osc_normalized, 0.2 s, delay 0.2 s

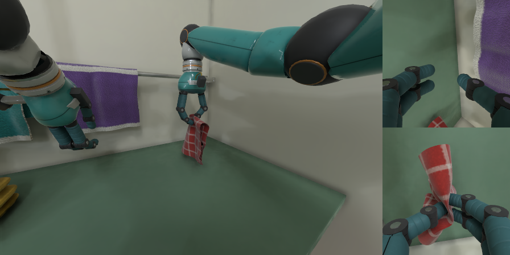R 607 -128 1007, 1 0 -100, -13 99 0, 0, tips 0 -6 142, 12 7 144, -12 9 145. L 547 141 1002, 71 1 -70, 70 3 71, 29, tips 0 23 145, 12 -23 147, -12 -23 147. Base. Head -14 14. Camera 199 -23 1088, 94 -24 -24, -24 -97 0

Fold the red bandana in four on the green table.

[-0.018, -0.009, 0.001, 0.066, -0.042, -0.194, 1.00, 0.000, 0.000, 0.000, 0.000, 0.000, 0.000, 0.000, 0.000, 0.000, 0.000, 0.000, 0.000, 0.000, 0.000, 0.000, 0.53, 0.000, 0.000, 0.000, 0.000, 0.000, 0.000, 0.000, 0.000, 0.000, 0.000, 0.000, 0.000, 0.000, 0.000]
